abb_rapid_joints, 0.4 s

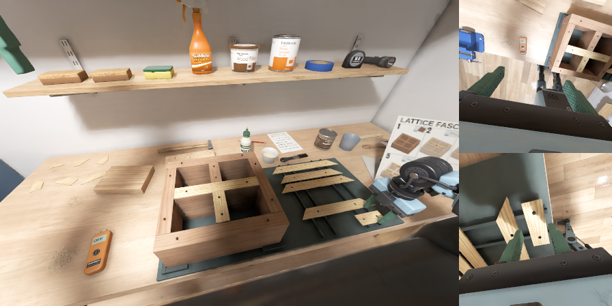R joints 113 101 -119 108 -97 75 -82, 277 -570 60, 1 1 -100, -100 0 -1, 47. L joints -12 147 49 82 140 -104 34, 391 269 524, 0 0 -100, 0 -100 0, 110. Torso joints 508. Base. Head -12 40. Camera 109 -17 563, 75 -15 -64, -20 -98 0
T_ROB_R: MoveAbsJ [113.1,101.3,-118.7,107.7,-97.0,75.5,-82.0], vmax, fine, tool0;
T_ROB_R: g_MoveTo 47.3;
T_ROB_L: MoveAbsJ [-11.7,146.6,48.8,81.8,140.5,-104.4,34.1], vmax, fine, tool0;
T_ROB_L: g_MoveTo 110.0;
Set_torso [508.0];
Set_base [0.0,0.0,0.0];
Set_head [-11.6,40.1];

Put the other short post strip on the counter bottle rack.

T_ROB_R: MoveAbsJ [115.3,101.4,-123.3,107.4,-98.2,73.1,-81.4], vmax, fine, tool0;
T_ROB_L: MoveAbsJ [-11.7,146.6,48.8,81.8,140.5,-104.5,34.1], vmax, fine, tool0;
Set_base [-0.1,-0.2,0.0];
